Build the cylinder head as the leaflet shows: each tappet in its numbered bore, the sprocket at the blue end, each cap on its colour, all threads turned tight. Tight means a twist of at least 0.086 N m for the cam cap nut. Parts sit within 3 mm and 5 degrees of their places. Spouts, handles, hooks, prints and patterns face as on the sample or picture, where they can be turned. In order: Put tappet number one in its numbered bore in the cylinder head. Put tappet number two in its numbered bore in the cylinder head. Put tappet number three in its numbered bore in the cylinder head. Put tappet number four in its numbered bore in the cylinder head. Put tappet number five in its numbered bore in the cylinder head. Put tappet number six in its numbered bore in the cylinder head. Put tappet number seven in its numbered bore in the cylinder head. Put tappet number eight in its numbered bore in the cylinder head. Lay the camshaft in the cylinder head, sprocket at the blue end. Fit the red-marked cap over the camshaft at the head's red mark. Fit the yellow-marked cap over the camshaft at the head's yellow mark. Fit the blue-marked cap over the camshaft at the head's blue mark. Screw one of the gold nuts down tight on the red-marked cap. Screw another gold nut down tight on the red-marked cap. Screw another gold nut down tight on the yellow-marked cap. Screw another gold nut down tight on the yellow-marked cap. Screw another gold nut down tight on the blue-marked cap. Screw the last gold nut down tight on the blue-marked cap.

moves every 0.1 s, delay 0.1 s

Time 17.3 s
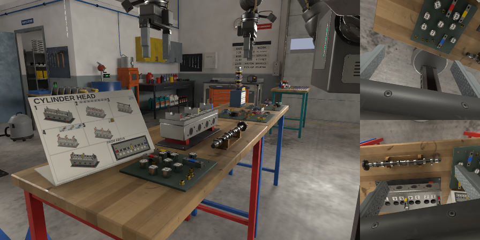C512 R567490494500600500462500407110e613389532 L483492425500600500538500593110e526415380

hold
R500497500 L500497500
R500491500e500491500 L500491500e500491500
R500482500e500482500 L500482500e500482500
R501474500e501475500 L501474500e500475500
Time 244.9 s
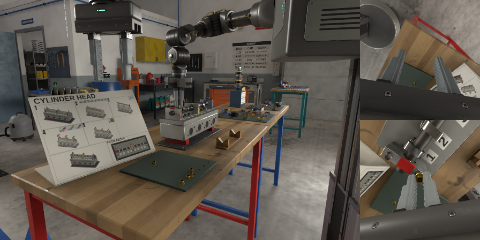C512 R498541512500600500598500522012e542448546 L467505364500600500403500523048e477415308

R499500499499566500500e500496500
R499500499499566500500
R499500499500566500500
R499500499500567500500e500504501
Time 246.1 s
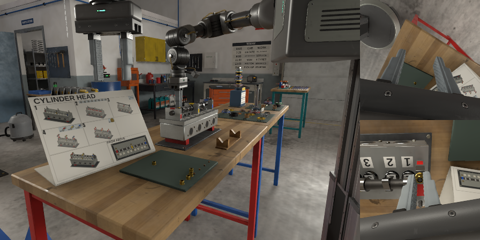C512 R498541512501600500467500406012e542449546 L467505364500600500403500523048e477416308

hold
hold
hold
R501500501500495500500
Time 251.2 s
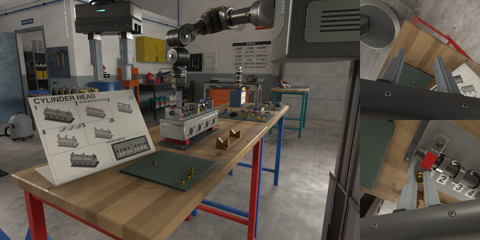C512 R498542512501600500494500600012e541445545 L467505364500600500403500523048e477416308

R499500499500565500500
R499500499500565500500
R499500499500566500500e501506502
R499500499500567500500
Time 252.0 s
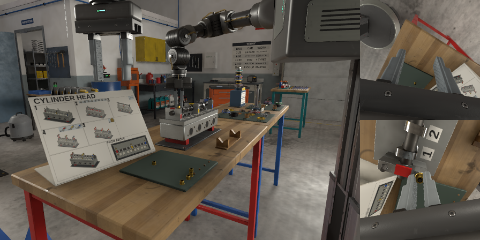C512 R498542512500600500599500488012e542448546 L467505364500600500403500523048e477416308

R499500499500567500500e500501501
R500500499500567500500e499495500
R500500499500567500500
R500500499500567500500
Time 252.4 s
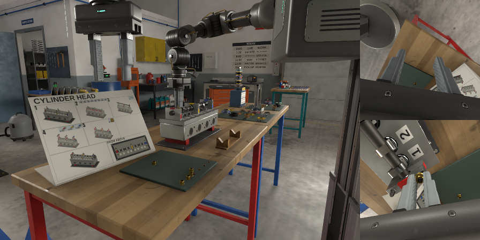C512 R498542512500600500555500417012e542448546 L467505364500600500403500523048e477416308

R499500499500566500500e501506501 Le500500500
R499500499500553500500
R499500499500530500500
hold
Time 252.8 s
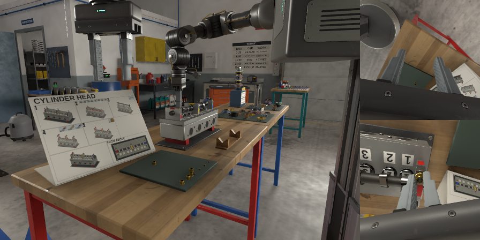C512 R498542512500600500475500403012e542450546 L467505364500600500403500523048e477416308

hold
hold
R500500499500500500510
hold
hold
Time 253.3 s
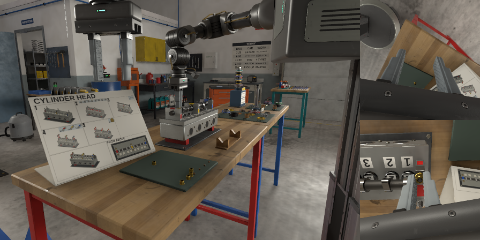C512 R498542512500600500466500406012e542450546 L467505364500600500403500523048e477416308

R500500500
R500500500500486500500
R500500501499463500500
R500499500499444500500e499493500
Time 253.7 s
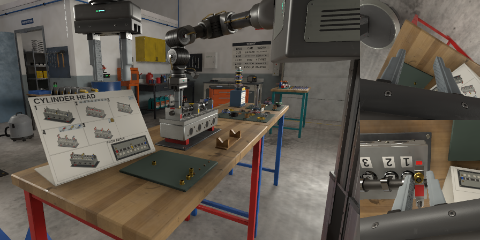C512 R498542512500600500471500404022e542450546 L467505364500600500403500523048e477416308

R500499501500436500500
R500500500500434501500
R501500500500434500500e499492500
R501500500500434500500
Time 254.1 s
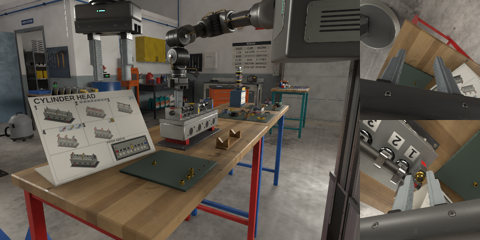C512 R497542512500600500547500412022e542448545 L467505364500600500403500523048e477416308

R500499500500433500500
R500500500500434500500e498491499
R500500500500434501500
R500500499500434501500
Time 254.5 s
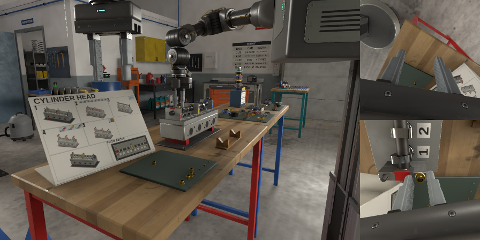C512 R498542512500600500598499479022e541445545 L467505364500600500403500523048e477416308

R500500499500434500500e496491496
R500499500500433500500
R501500500500434500500
R500499500500434501500e498491498
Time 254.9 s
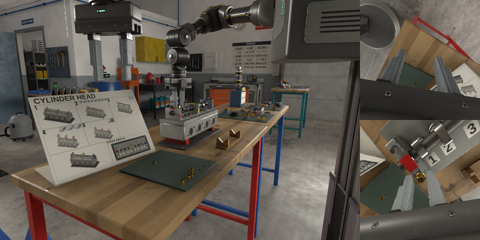C512 R498542512500600500579500562022e540442544 L467505364500600500403500523048e477416308

R500500500500434501500
R500500500500434500500e499496499
R500501500500433500500
R500500500500434500500
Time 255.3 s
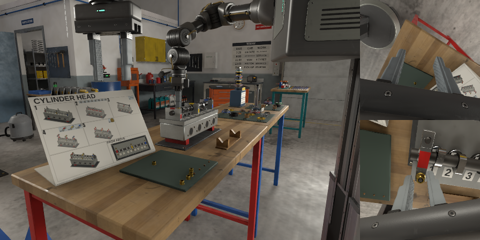C512 R498542512500600500504500600022e539439543 L467505364500600500403500523048e477416308

R500499500500435500500e501499501
R501500500500434500500
R501500500500433500500
R500500500500434500500e501501502
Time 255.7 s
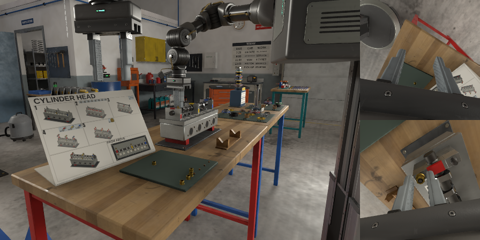C512 R498542512500600500426500567022e539439543 L467505364500600500403500523048e477416308

R500499500500434500500
R500500500500447500500
R500500500500469500500
R500500500
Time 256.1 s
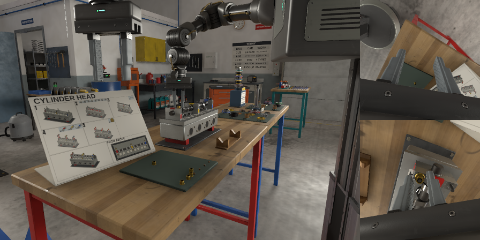C512 R498542512500600500400500491022e539439543 L467505364500600500403500523048e477415308

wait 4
R501500500
hold
hold
hold
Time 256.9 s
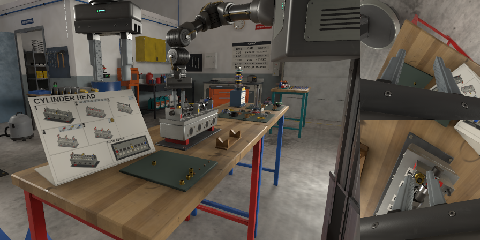C512 R498542512500600500402500482022e539439543 L467505364500600500403500523048e477415308

R500500501500500500478
hold
hold
hold
hold
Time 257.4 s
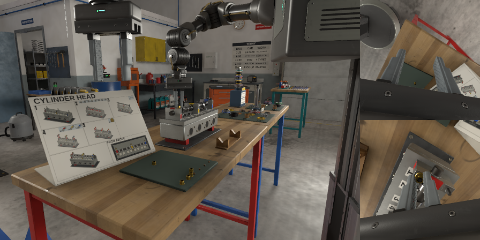C512 R498542512500600500402500482012e539439543 L467505364500600500403500523048e477415308

hold
R500500499500512500500
R500500499500535500500
R500500499500554500500
R500500500500562500500
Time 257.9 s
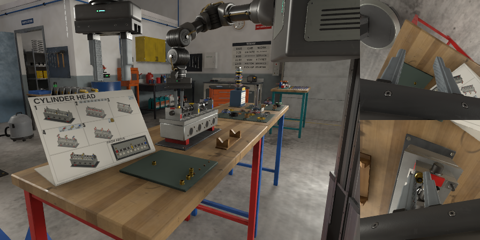C512 R498542512500600500400500509012e539439543 L467505364500600500403500523048e477415308

R500500500500563500500
R500500500500564500500
R500500500500564500500
R500500500500564500500e502507501
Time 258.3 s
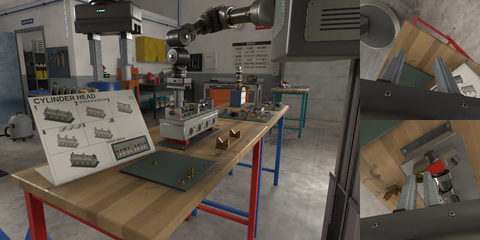C512 R498542512501600500440500580012e540443544 L467505364500600500403500523048e477415308

R500500500500563500500
R500500500500563500500
R500500500500563500500
R500500500500563500500e501505501 Le499500500
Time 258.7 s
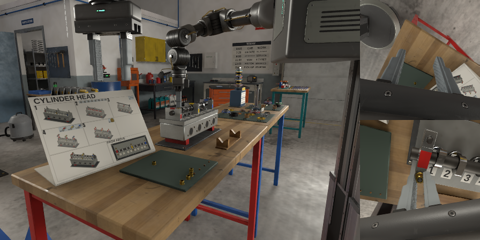C512 R498542512500600500519500598012e542447545 L467505364500600500403500523048e477416308

R500500500500564500500
R500500500500564500500
R500500500500564500500e501503501
R500500500500564500500e498497499 Le500501500
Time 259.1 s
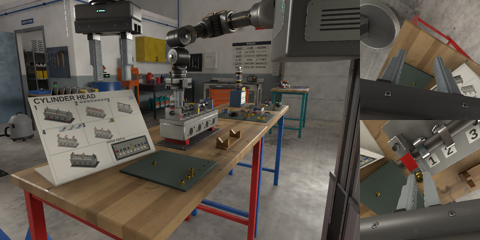C512 R498542512500600500586500552012e542449546 L467505364500600500403500523048e477416308

R500500500500563500500
R500500500500563499500
R500500500500564499500e499502500
R500500500500564500500e498495500
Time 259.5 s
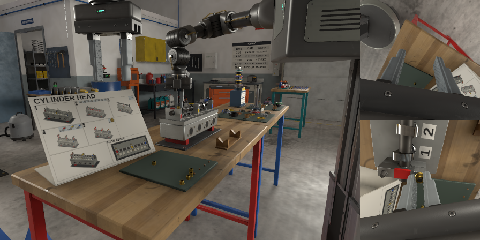C512 R498542512500600500596500471012e542449546 L467505364500600500403500523048e477416308

R500500500500563500500
R500500500500563500500
R501500500500559500500e501503501
R501500500500550500500e499494500
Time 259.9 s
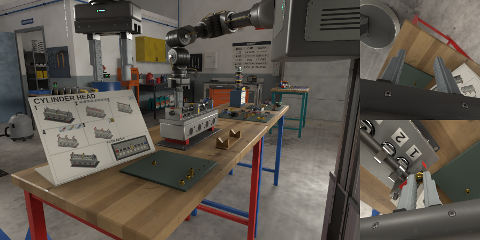C512 R498542512500600500542500409012e542449546 L467505364500600500403500523048e477416308

R501500500500539500500
R501500500500531500500
R501500500500521500500
R500500500
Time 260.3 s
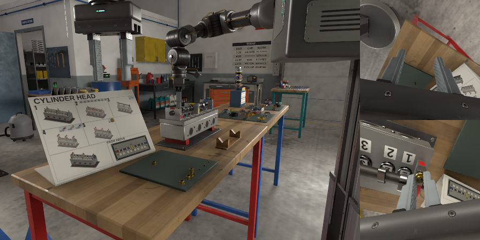C512 R498542512500600500494500400013e542449546 L467505364500600500403500523048e477416308

hold
R500500500500501500500
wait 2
R500500500500500500517
hold
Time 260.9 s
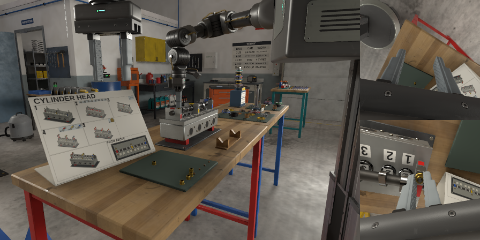C512 R498542512500600500489500401013e542449546 L467505364500600500403500523048e477416308

hold
hold
hold
hold
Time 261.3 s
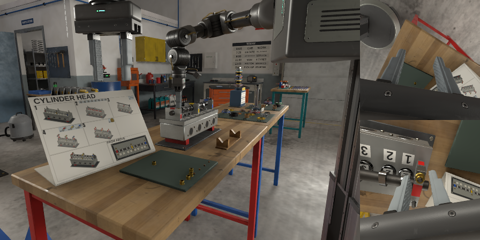C512 R498542512500600500489500401030e542449546 L467505364500600500403500523048e477416308

R500498500
R500490499500497500500
R500482498500494500500e501485501
R499480496500491500500e498479498
R498485493500489500500e493479493
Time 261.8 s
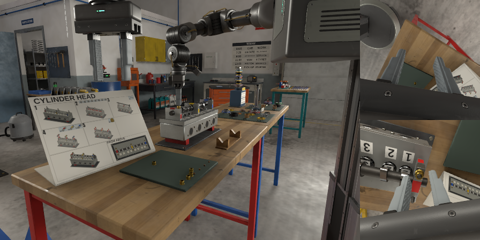C512 R498538512500600500494500400030e542447546 L467505364500600500403500523048e477416308

R494492486500485500500e487486489
R491498478500480500500
R487506469500472500500
R485514461500465500500
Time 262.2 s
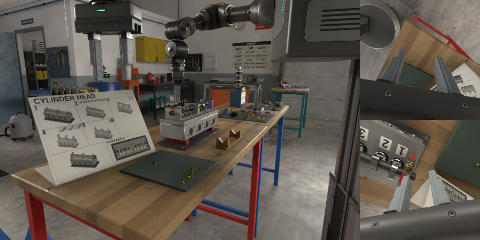C512 R495535506500600500516500401030e538441543 L467505364500600500403500523048e477416308

R484520458500461500500
R484523458500460500500
R484525459500459500500
R485527460500459500500
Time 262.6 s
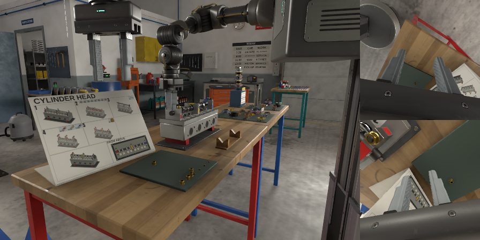C512 R489543490500600500562500422030e526445532 L467505364500600500403500523048e477416308

R485528461500460500500
R486529462500460500500
R486529461500459501500
R486529462500459501500
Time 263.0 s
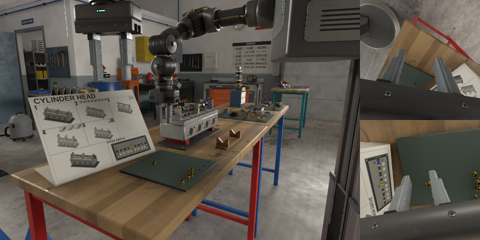C512 R483554476501600500593500464030e516452519 L467505364500600500403500523048e477416308

R486530463500459501500e480515458
R486532464500460500500e482514455
R487535467500460500500
R488536471499461500500
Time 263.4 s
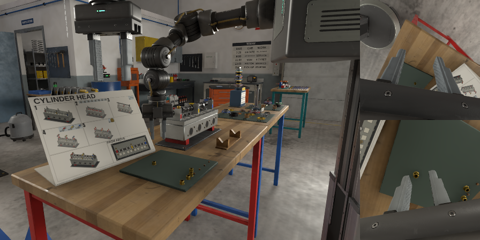C512 R478566461500600500598500518030e508458502 L467505364500600500403500523048e477416308

R492534480499467501500
R496528489500474501500
R499517496500485501500
hold
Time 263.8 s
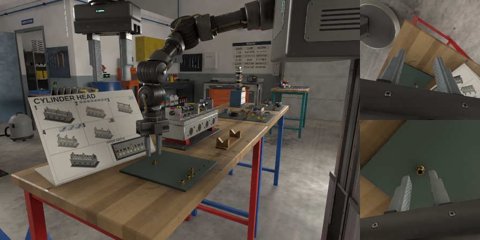C512 R475578454500600500583500556030e505466490 L467505364500600500403500523048e477416308

hold
hold
hold
R500506501500496500500e502510502
R500512501500492500500e504518502
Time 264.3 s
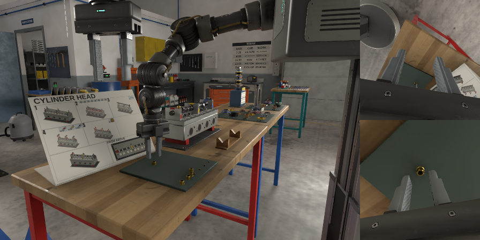C512 R475579454500600500582500558030e505467489 L467505364500600500403500523048e477416308

R501515501500493500500e504520500
R500511501e504515501
R500508500e503512500
R500506500e503510501
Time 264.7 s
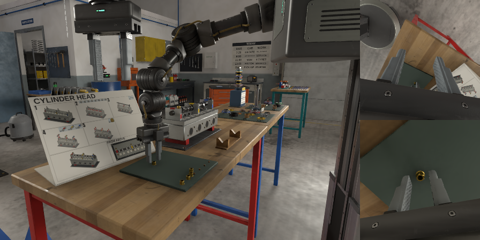C512 R475583454500600500577500564030e506473489 L467505364500600500403500523048e477416308

Re502506500
hold
hold
hold
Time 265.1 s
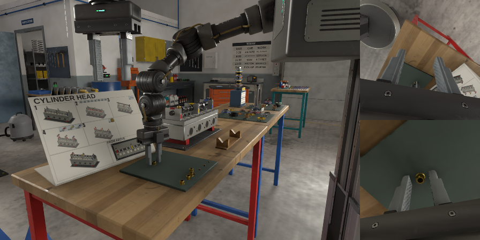C512 R475585454500600500577500564030e507476489 L467505364500600500403500523048e477416308

R500500500500500500470
hold
hold
hold
hold
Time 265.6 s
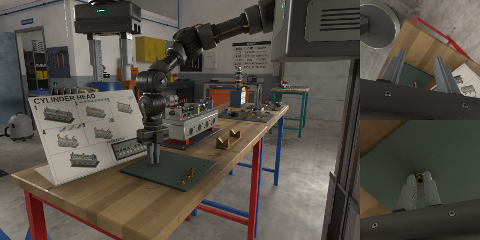C512 R475585455500600500577500564012e507476489 L467505364500600500403500523048e477416308

hold
R501498500500499500500
R501488502500495500500
R501476506500490500500
R502464516500480500500
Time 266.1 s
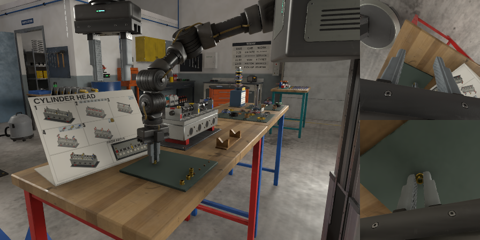C512 R475582455500600500574500567012e507475490 L467505364500600500403500523048e477416308

R505458528500472500500
R506456538500466500500
R507457544500464499500
R508460546500464499500e514463540
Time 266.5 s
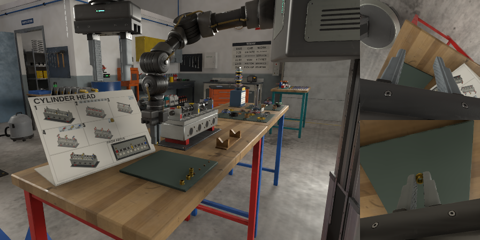C512 R477567466499600500545500589012e507460501 L467505364500600500403500523048e477416308

R507461547500464499500
R508463548500464500500e522471539
R507464549500464500500e525472539
R508465549500464500500e528477539
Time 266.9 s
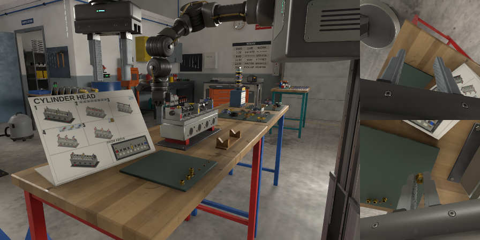C512 R480552484500600500499500600012e514446516 L467505364500600500403500523048e477416308

R508465550500464500500e528478534
R508467551500464500500e528478530
R508470552500464500500e530483530
R508476550501467500500e528487526
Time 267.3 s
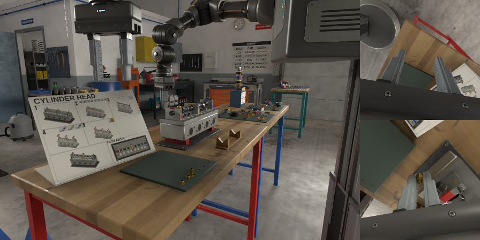C512 R483539503500600499453500588012e525437530 L467505364500600500403500523048e477416308

R507483544501471500500e524494522
R505493531501480500500e515501514
R502501518500487500500e509505509
R501508509500491500500e503508504
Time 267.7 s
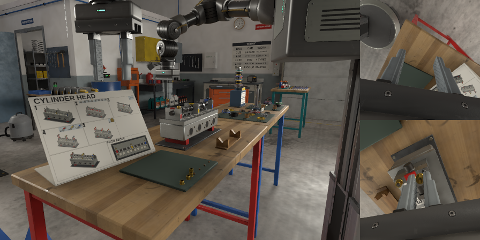C512 R485533518500600500426500568012e535434538 L467505364500600500403500523048e477416308

R500510505500493500500
R500507502
R501504500500498500500
hold
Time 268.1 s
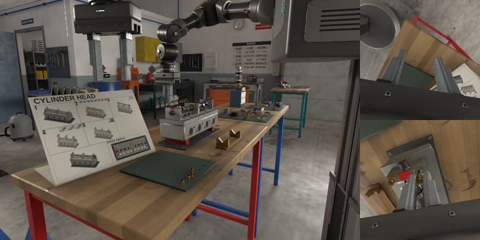C512 R485536520500600500421500562012e535436540 L467505364500600500403500523048e477416308

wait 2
R500500500
R500502500
R500504500
R500505500
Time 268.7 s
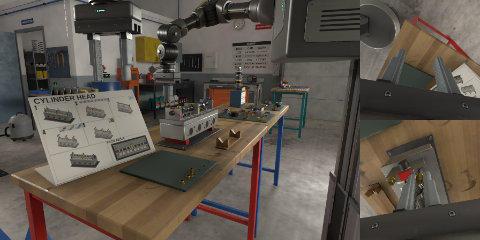C512 R485537520500600500421500561012e535437540 L467505364500600500403500523048e477416308

R500505500
R500506500
R500506499
R500506500
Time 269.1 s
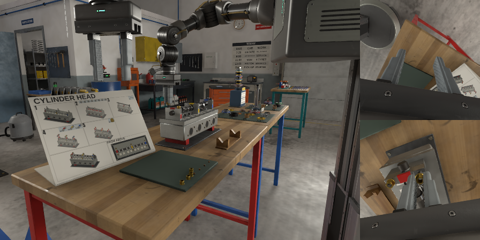C512 R485539520500600500421500561012e535438539 L467505364500600500403500523048e477416308

R500505500
R500503501
hold
hold
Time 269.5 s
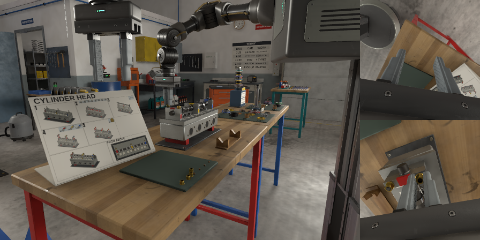C512 R485541520500600500421500561012e534439539 L467505364500600500403500523048e477416308

R500500501501523500500
R500500501500545500500
R500500501500560500500
R500500500500562500500
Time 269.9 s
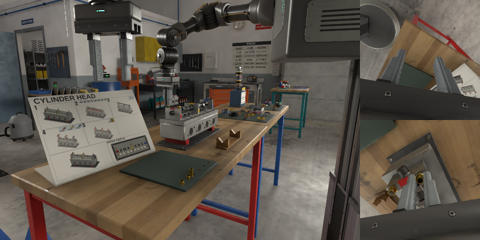C512 R485541520500600500440500580012e535441540 L467505364500600500403500523048e477416308

R500500500500563500500
R500500500500563500500e502509502
R500500500500562500500
R500500500500561500500
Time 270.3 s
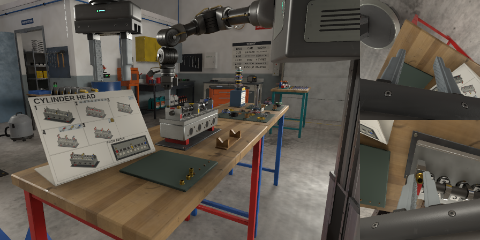C512 R485541520500600500517500599012e536445541 L467505364500600500403500523048e477416308

R500500499500562500500
R500501499500562500500e499501500
R500501499500562500500
R500501499500562500500e499498499
